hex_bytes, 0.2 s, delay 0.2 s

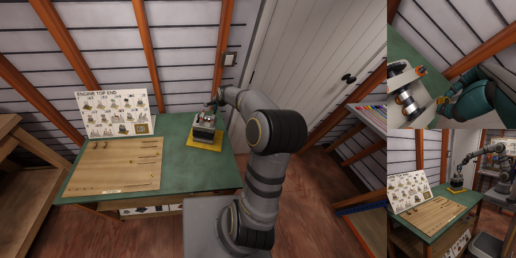R 114 517 573, 0 100 -1, -3 1 100, 6, tips 13 27 105, 13 53 106, 6 38 59. Base. Camera 746, 0 76 65, 100 0 0

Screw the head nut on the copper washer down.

800800800800800800FBF7B88318018457C3801800800800800800800
